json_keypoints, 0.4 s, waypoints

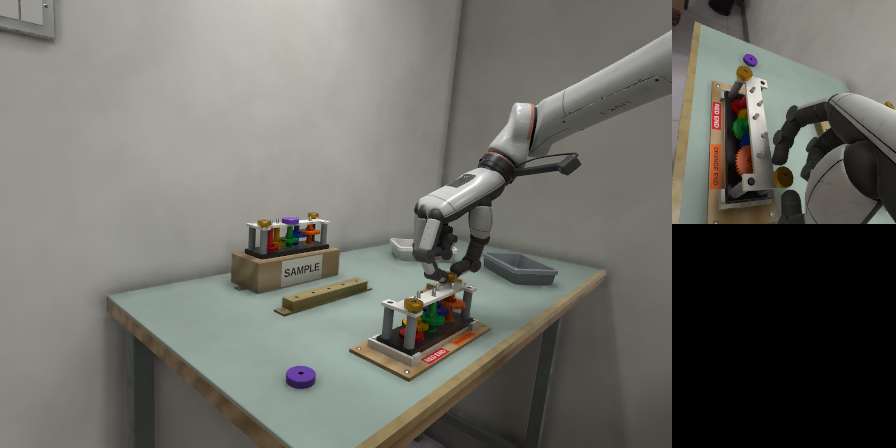R 531 220 873, 0 0 -100, -10 100 0, 9, tips 11 45 154, 39 87 156, 9 63 101, -14 59 91, -30 58 82. Base. Camera -83 515 1065, 97 -16 -17, -15 -99 7
{"arm": {"points": [531.4, 219.6, 993.2, 532.8, 205.7, 873.1, 530.0, 234.3, 873.2], "thumb": [11.0, 44.7, 153.7], "index": [39.3, 86.5, 156.5], "middle": [9.0, 62.9, 101.3], "ring": [-14.2, 58.8, 90.8], "little": [-30.4, 57.7, 82.1]}, "base": [0.0, 0.0, 0.000]}

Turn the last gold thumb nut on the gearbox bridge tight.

{"arm": {"points": [531.3, 219.5, 994.1, 532.3, 210.0, 874.1, 530.5, 229.9, 874.1], "thumb": [13.6, 53.9, 152.7], "index": [35.9, 77.8, 154.3], "middle": [9.0, 62.9, 101.4], "ring": [-14.3, 58.8, 90.0], "little": [-30.5, 57.7, 81.3]}, "base": [0.5, 0.1, 0.000]}
